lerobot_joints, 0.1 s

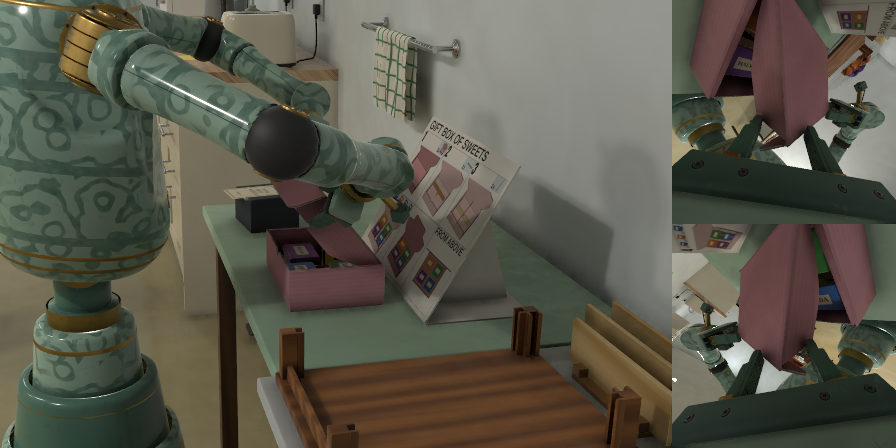R joints 73 51 -91 99 -60 63 17, 401 -98 961, -26 83 -49, -39 -56 -73, 59. L joints 82 48 -102 99 -50 57 16, 402 85 962, -27 -83 -49, 42 -56 71, 58. Torso joints 358. Base. Camera 40 -1600 1412, 24 92 -30, 97 -24 1
{"right_j1.pos": 73.4, "right_j2.pos": 50.8, "right_j3.pos": -91.4, "right_j4.pos": 98.9, "right_j5.pos": -59.7, "right_j6.pos": 62.6, "right_j7.pos": 17.5, "right_grip.pos": 54, "left_j1.pos": 81.5, "left_j2.pos": 48.3, "left_j3.pos": -102.4, "left_j4.pos": 98.6, "left_j5.pos": -50.2, "left_j6.pos": 57.2, "left_j7.pos": 16.2, "left_grip.pos": 53, "t1.pos": 357.9, "forward.pos": 0.0, "left.pos": 0.0, "turn_left.pos": 0.0}

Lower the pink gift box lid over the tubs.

{"right_j1.pos": 70.5, "right_j2.pos": 54.2, "right_j3.pos": -91.7, "right_j4.pos": 104.8, "right_j5.pos": -62.3, "right_j6.pos": 54.8, "right_j7.pos": 16.5, "right_grip.pos": 49, "left_j1.pos": 79.4, "left_j2.pos": 51.4, "left_j3.pos": -103.3, "left_j4.pos": 104.6, "left_j5.pos": -53.1, "left_j6.pos": 48.9, "left_j7.pos": 15.8, "left_grip.pos": 48, "t1.pos": 357.8, "forward.pos": 0.0, "left.pos": 0.0, "turn_left.pos": 0.0}
